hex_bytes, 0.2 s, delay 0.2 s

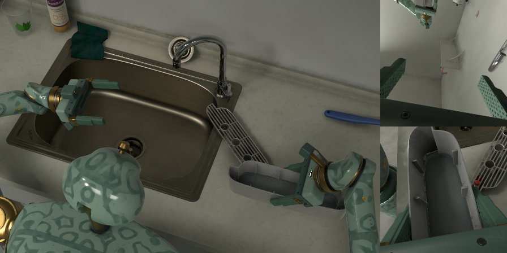R 214 1325 729, -67 71 23, 32 0 95, 74. L -211 1295 955, 94 -23 -24, 25 1 97, 106. Camera 1614, 0 83 56, 100 0 0

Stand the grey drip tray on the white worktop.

6E57EC8B48008008006A9800800800800800800095
